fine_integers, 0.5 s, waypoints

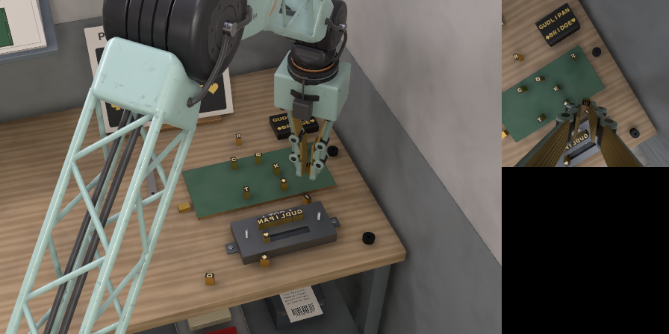R 900 150 89, 1 0 -100, 24 -97 0, 15. Base. Camera 30 -366 1077, 57 43 -70, 59 -81 -1
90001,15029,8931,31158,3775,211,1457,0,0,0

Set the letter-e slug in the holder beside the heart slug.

85025,13994,8958,27293,15639,-69,0,-4,0,-1
